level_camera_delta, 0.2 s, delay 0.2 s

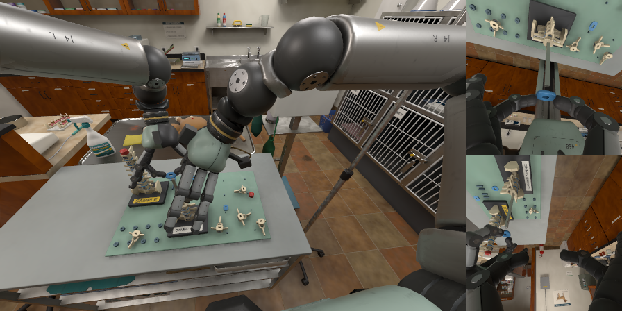R -110 270 211, -60 79 -13, 20 -1 -98, 42, tips 0 -31 129, 23 102 129, 0 29 130, -23 102 129. L -180 340 291, 11 89 -45, 96 2 27, 22, tips 0 22 129, 23 -89 139, 0 -17 131, -23 -90 139. Base. Camera 636, 0 67 74, 100 0 0

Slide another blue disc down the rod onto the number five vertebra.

R498500499500500500501t500500500m500500500r500500500 L501512501503489499485t500497499i500498499m500505498r500499499 B500500500
